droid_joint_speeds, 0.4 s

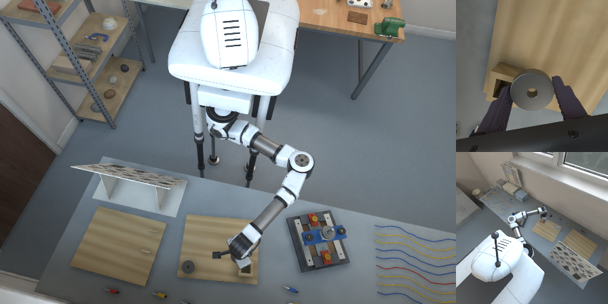R joints -72 97 94 105 84 84 20, 705 172 117, 0 0 -100, -79 -62 0, 53. Torso joints 672. Base. Camera 888 140 1284, -48 -8 -87, -22 98 3

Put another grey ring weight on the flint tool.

[-0.52, 0.11, -0.16, -0.05, -0.15, 0.13, 0.56, 0.60, 0.000, 0.000, 0.000, 0.000]
